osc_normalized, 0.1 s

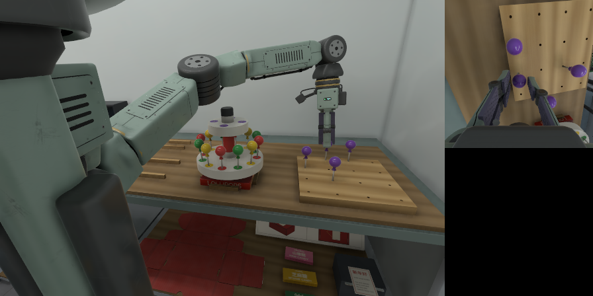R 651 -471 94, -15 -5 -99, -95 27 13, 34. Base. Camera 6 -255 335, 92 14 -38, 12 -99 -6

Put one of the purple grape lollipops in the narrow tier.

[0.000, 0.000, 0.000, 0.000, 0.007, 0.000, 0.65, 0.000, 0.000, 0.000]
